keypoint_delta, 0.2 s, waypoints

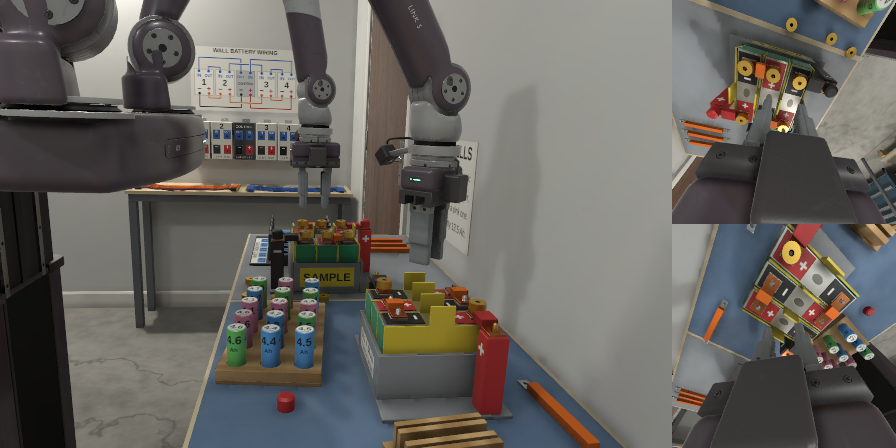R 135 182 661, 0 100 0, -61 0 -79, 30. L -40 170 980, 0 100 0, -98 0 -20, 34. Base. Camera 349, 1 21 98, 100 -3 0

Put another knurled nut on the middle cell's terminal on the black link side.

R500500501500500500500500500 L500500501500501501500501501 B464543511
